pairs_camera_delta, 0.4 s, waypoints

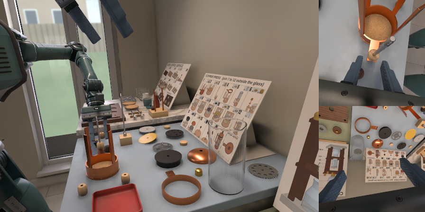R -99 -140 391, 46 69 56, -68 -13 72, 110. L -226 118 773, 20 94 -28, -96 13 -27, 38. Base. Camera 367, -6 -97 -24

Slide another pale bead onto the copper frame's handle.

R: position x=+0 y=+0 z=+1 | L: position x=-16 y=-15 z=+68 rotation rx=+6.8 ry=+15.2 rz=+2.6 grip=+6 | base forward=+0 left=+0 turn_left=+0.0
